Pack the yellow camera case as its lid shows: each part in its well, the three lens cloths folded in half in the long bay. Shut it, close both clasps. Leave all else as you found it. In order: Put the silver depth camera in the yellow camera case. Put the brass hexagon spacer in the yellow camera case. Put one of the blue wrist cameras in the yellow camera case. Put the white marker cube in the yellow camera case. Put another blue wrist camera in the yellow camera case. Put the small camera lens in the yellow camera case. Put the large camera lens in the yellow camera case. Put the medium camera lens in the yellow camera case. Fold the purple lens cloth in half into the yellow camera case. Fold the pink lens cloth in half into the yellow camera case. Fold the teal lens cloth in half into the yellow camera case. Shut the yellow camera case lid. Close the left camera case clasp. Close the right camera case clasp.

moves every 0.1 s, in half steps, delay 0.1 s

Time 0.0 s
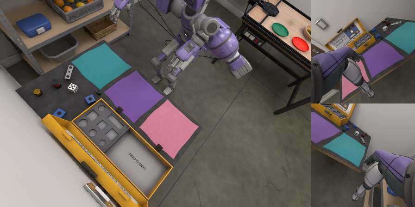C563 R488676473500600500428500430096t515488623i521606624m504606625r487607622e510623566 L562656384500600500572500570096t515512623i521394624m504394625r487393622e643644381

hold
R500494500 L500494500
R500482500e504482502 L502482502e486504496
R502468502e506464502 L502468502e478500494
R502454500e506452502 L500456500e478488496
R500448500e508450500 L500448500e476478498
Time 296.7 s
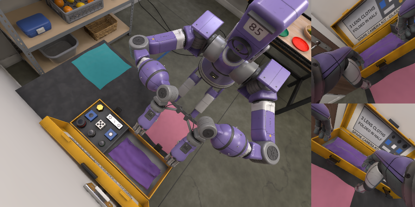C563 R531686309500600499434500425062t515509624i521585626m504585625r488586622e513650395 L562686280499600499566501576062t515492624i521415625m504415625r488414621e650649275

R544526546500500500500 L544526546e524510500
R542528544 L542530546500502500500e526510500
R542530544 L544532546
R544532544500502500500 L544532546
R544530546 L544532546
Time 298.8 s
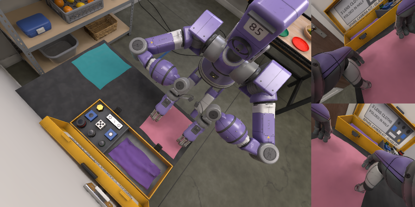C563 R552705331499600498433498426062t515509624i521585626m504585625r488586622e515663404 L583706302499600498567502574062t515492624i521415625m504415625r488414622e662661277

R500516500500500502500 L500516498
R500508500
L500502500
hold
hold
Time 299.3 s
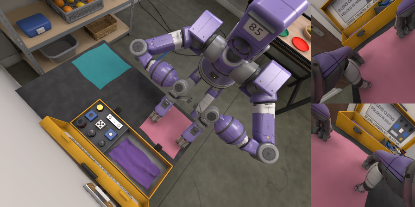C563 R551709331498600499433498426062t515509624i521585626m504585625r488586622e515664404 L583709302499600498567502574062t515492624i521415625m504415625r488414622e662662277

R500502500 L500502500
R500504500 L500504500
R500506500 L500506500
R500508500 L500508500
L500510500
L500508500t501500500
hold
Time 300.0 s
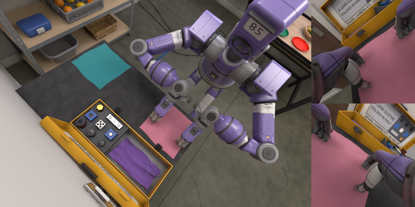C563 R551710331499600499433498426062t515508624i521585626m504585625r488586622e516665404 L583710302499600499567502574062t514492624i521415625m504415625r488414622e662662277

Lt502500500
L502506500
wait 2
L500508500
Lt502500500
Lt503500501
hold
Rt500499500
hold
R500508502500500500500
L500508500500500500500
R500506500502500500500 L500506500t504500500
L500506500502498498500
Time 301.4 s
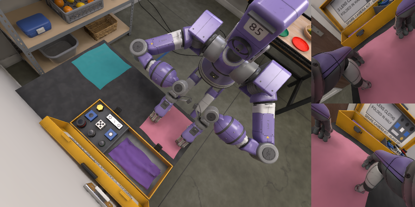C563 R551710331499600500433499426062t515508624i521585626m504585625r488586622e516665404 L583710302500600499568501574062t514492625i521415625m504415625r488414622e662662277

R500508500
R500508502500500498500
L502508500
Lt501500500
Rt500500501m501501501
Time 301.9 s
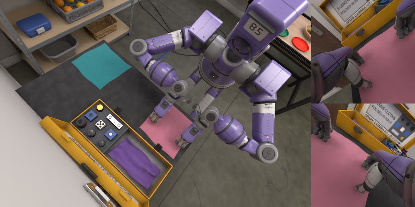C563 R551710331500600500433500426062t515508624i521585625m504585625r488586622e516665404 L583710302500600500567500574062t517492625i521415625m504414625r488414622e662662277

hold
Lt501500500
Lt499500500
Rt500501500i500498500m500499500r500496500
Rt500511499i500493500m500496500r500494500 Lt499495500i500506500m500505500r500505500
R500508502t501523497i500487499m500493499
Rt502534493i499482497m500489498 Lt499495500r500505500
R500506500t503533492i499481497m500486498r500494500 Li500505500r500505500
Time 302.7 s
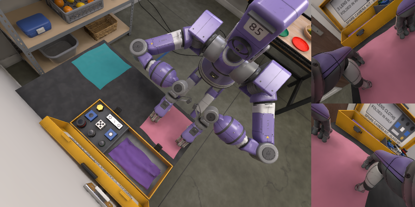C563 R551710331500600500433500426047t515517624i521577625m504581625r488580622e515665404 L583710302500600500567500574060t516492624i521419625m504415625r488418622e662662277

Rt502526492i500483496m500486498r500490500 Li500505500m500505500r500505500
R500506500t501514495i500485497m500487499r500488500 Lt499500500i500505500r500505500
Rt500508498i500488498m500489499r500489500 Li500505500m500505500r500505500
R502506502t500506498i500490498m500492499r500491500 Li500505500m500505500r500505500
Rt501508497i500489497m500492499r500493500 L502510502m500505500r500506500
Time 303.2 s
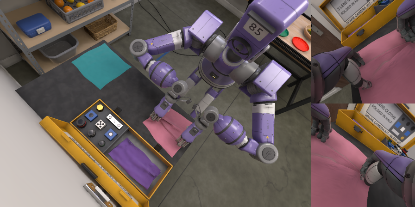C563 R551710330500600500433500426000t517547617i521560623m504562623r488566622e516665404 L583710302500600499567501574057t516492624i521422625m504418625r488426622e662662277

R502508504502500500500t501510496i499487496m500494499r500494500 Li500505500m500505500r500506500
Rt501511496r500495500 L504508502i500505500m500505500r500506500
Rt501512495i499486495m500495499r500496499 Lm500505500r500506500
Rt501513494i500484495m500494499r500496499 Li500501500m500505500r500506500
R500508504 Lm500505500r500506500
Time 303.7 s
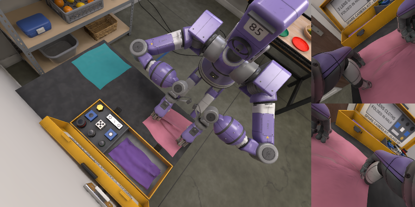C563 R551710330499600500433499426000t517548618i520559624m504557623r488558622e516665404 L583710302499600499567501574054t516492624i521423626m504423625r488435622e662662277

Rt502514493i499483494m501494498r500497500 L504510502m500505500r500506500
R502508502i499483494m501494498r500497500 Lt500492499i500505499m500502499r500492500
Rt502515493 Lt500478498i500512498m500506499
R502508504t502516493i499483494m500494498 Lt501466494i499518496m500510498
Rt501517492i498483493m500493497r500499500 L502508500t502465492i499520495m500512497r500499500
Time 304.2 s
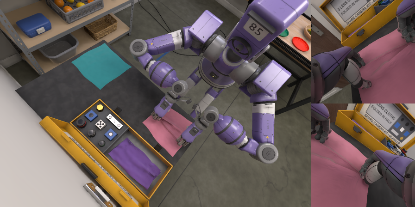C563 R551710331499600500433499426000t517547619i522557625m504555624r488553621e516665404 L583710302500600499567501574043t515485624i521429625m504426625r488431622e662662278

Ri498482492r500498500 Lt503471492i499516496m500512498r500505500
Rt502518491i499481492m500492497 Lt501485495i500512497m500511499r500509500
Lt501491497i500510498m500509499r500509500
Lt501489496i500512497m500508499r500508499
Rr500499500 Lt501487495i499514496m500508499r500506499
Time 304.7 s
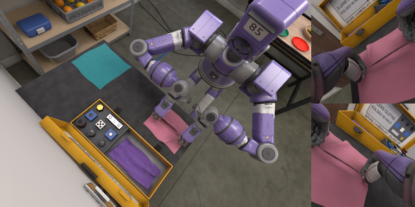C563 R551710330499600499433499426000t515548620i517558625m503554624r488551621e516665404 L583710302500600500567500574001t517457619i521443622m504440623r488438622e662663278

Ri503480492 Lt501486494i499515495r500505500
Lt501484493i499516495m501508498r500505500
Lt502483492i500517494m501508497r500504500
Rt503519490 Lt502482492m500509497r500504500
Lt502480491i500518493r500503500
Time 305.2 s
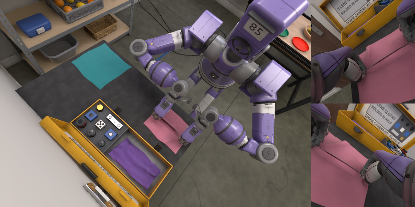C563 R551710330499600500433499426000t515548620i517558625m503554624r488550621e516665404 L583710302500600499567501574000t517459620i520445624m505445624r488447622e662662277

Rm502492496 Lm500509497r500503500
Lt502479491i500519493
Lt503478490i502519492r500502500
Lt503477490i502520492m501508496r500502500
Rt503519490i502480492 Lt502476489i500520491m501509496r500502500
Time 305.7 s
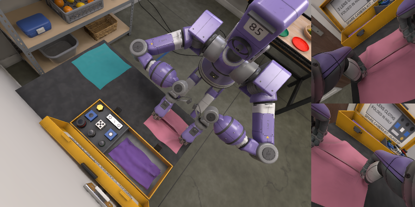C563 R551710330499600500433499426000t516548620i517558625m504554624r488550621e516665404 L583710302500600499567501574000t517459621i521446625m504447624r488451622e662662277

Rt503518490 Lt501477490i498520492
R498510502t502510495i503485494m500496498r500503501 L502510502t500484494i500513495m501504498r500497500
R496510500t500496502i503494498m500502500r500507501 L500512500t499498500i500502498m500496500r500493500
R496510498t499487504i503502500m500506501r500508500 L498512498t497506502i499494500m500492501r500488501
R496510496t498486504i502503500m500506501r500507500 L496512496i500496499m500494500r500492500
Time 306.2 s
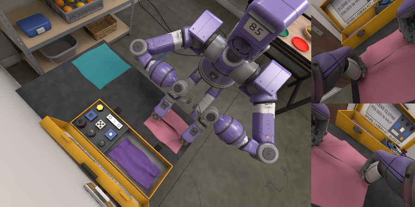C563 R551710330499600500433499426000t516544621i520557625m504556625r488556622e516665404 L582710302500600500567500574000t517459622i521444625m504444625r488446622e662662277

R496508496t498483504i502507501m500507501r500507500 L496510494t497512503i500492500m500492501r500492500
R496508496t499485503r500504500 L498508494t497509502
R496508496t499482502i501510501m499508501r500505500 L498508494t497512502i500490501m500491501r500494500
R498508498t499483502r500502500 L498508494t497512501i500492501r500497500
R498508498t499480502i500510501m499508501r500504500 L498508494t497515501i500491501m500491501r500496500
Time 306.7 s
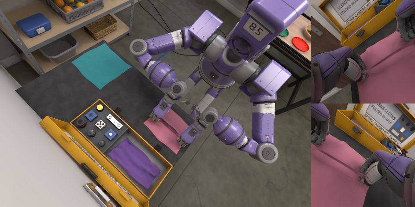C563 R550710329499600500433500426016t515532623i522564625m504564625r488564622e515664404 L581710301500600500567500574018t516468624i521435625m504435625r488436622e662662277

R498508498t500482502i500509501m500508501r500503500 L498508494t497514500m499493500
R498508498t500481501i500509500m500509500r500504500 Lt497514500i500491500m499492500r500496500
R498508498t500481501i500509500m500508500r500504500 L498506496t498514500i500490500m499492500r500495500
R498506498t500482501m500507500r500504500 L498506494i500489500
R498504498t501483500i500507500m501506500r500504500 L498506496t499510500i500490501m500493501r500496500
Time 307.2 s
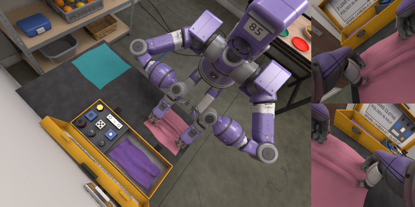C563 R549710328500600500433500426040t514520624i521575625m504574625r487570622e515664404 L580710300500600500567500574040t514481624i521428624m503426624r488430622e661662277

R498504498t501495501i500503500m501503500r500501500 L498506496t501502500i500495501m501496501r500499500
R498502496t501510500i499496500m500497500r500498500 L496504496t502489499i500504500m501501500r500502500
R496502494t501524497i499490499m500494499 L496504494t503479497i500508499m501505499
Rt503534492i499484497m500490498 L496504494t502477496i500510499m500506499
R496502496t503531491i500487497 Lt501488498i500507499
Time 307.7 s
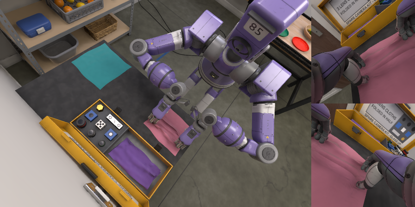C563 R548710328500600501433501426032t515524624i521570625m504572624r487569622e515664403 L580710299500600500567500574027t516470622i521430624m504428624r488431622e661662277

Rt501512497i500494499m500496500r500498500 L500502500t500499501i500504500m500502501r500502500
Rt499497502i500501501m500498501r500496500 Lt499504502m500501501r500504500
R500498500t499491505i500503502r500495500 Lt499506502i500501501
Rt499491504r500495500 Lm500501500r500504500
Rt499493503i500502501 Lt500504501
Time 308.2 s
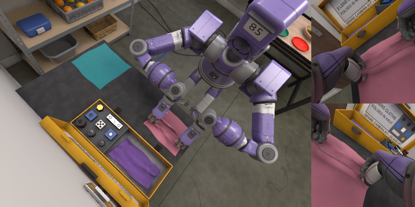C563 R548710327500600501433500426011t516538622i521564624m504566624r487564622e515664403 L579710298500600500567500574021t515468623i521433625m504431625r488435622e661662277

Rm500499501r500497500
Rt500496501 Lt500502501
Lt500502501i501500500
Rr500499500 Lr500501500
Rt500498501 Lm500501501
Rt500498501
Rt500497501i500501501
R500496500 L500498502
R500492500r500499500 L500492502i499500500r500501500
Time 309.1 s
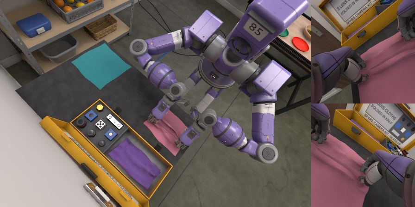C563 R548710327500600501433500426016t515534624i521565625m504565625r488561622e515664403 L580710298500600500567500574023t516470624i522433625m504432625r488438622e661662277

R500486498 L498486500
R498482496 L496482496t500504500i499498500m500499500r500493500
R494484492502500496500t500496500i500501500m500502500r500507500 L490484488502500498500t500510500i500493500m500493500r500491500
R488488486506498494500t500490500i500506500m500507500r500512500 L484490482506500494500r500490500
R484494482508498494500t500489500i500509500m500509500 L480494478508498494500r500493500
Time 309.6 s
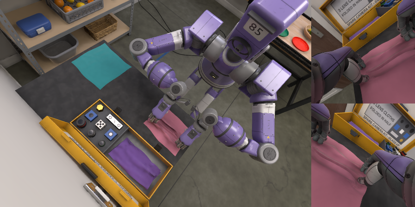C563 R547706326501600502433502426022t515529624i521566626m504566625r488563622e515662402 L578706297502600501567498574033t515477624i521429625m504429626r488431622e660660277

R480496480506498494500r500509500 L478496476508498494500
R482500480506498494500t500496500 L480498476506498494500
R486504484504498494500 L482502480506498496500
R490512490502500496500 L488512488
R496518496502500498500 L494518492502500498500
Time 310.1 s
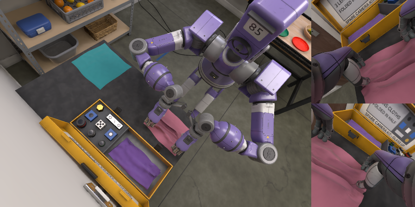C563 R543706322507600507435510425040t515520624i521575626m504574625r487575622e515661400 L573706291506599508565490575040t515481624i521426625m504426626r488426622e656659276

R500518498 L498518496e498500500
R500512500 L500514500
L500508500
R500506500r500503501
Rr500501500
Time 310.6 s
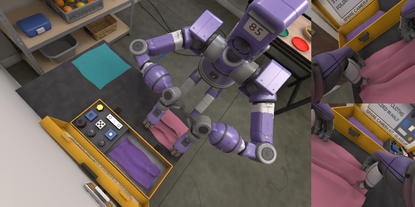C563 R543709321507599508435511425040t515520624i521575626m504574625r487574622e515662400 L573709291507599508565489575040t515481624i521427625m504426625r488426622e656659276

R500502500 Li500499501
hold
Rm500501501 Li500498501
R500504500 L500504500
R496504494 L496504496
R490504488 L494506492i501497500
R486504484i501501500m499502500 L490506488
R484504484 L488504486i501494500
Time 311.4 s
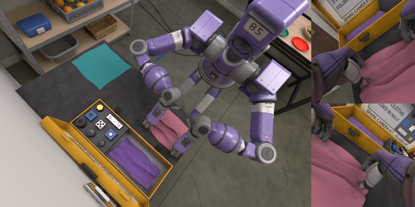C563 R542709320507599508435511425038t515519624i520572625m504573625r487575622e515662400 L572709290507599508565489575038t515481624i521430625m504427625r488426622e655659277

R484504484 L488504486500500500500i500492501
R484504484i501505501 L488504488m500497501
R486504484m500504501 L490504488i500492501
R486504484i500506501 L490506486m499496501
R484504484i500507501 L488506486i500492501
